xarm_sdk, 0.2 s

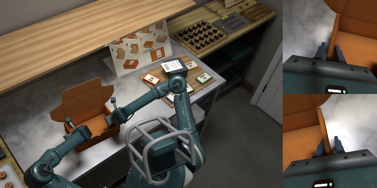R 475 -100 28, 53 -15 -83, -12 -99 11, 30. L 494 137 36, 57 5 -82, -6 -99 -10, 31. Base. Camera -332 475 1377, 48 -45 -75, -63 -77 7
right.set_servo_cartesian([475.4, -100.0, 28.4, 172.8, -33.0, -3.1])
right.set_gripper_position(230)
left.set_servo_cartesian([494.5, 136.5, 36.5, -173.2, -34.3, -7.4])
left.set_gripper_position(240)
base.move(0.0, 0.0, 0.0)

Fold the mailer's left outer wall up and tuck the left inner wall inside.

right.set_servo_cartesian([476.2, -100.5, 22.3, 172.2, -33.9, -2.9])
left.set_servo_cartesian([495.0, 139.6, 19.5, -172.7, -33.9, -7.5])
left.set_gripper_position(236)
base.move(-0.1, 0.0, 0.0)
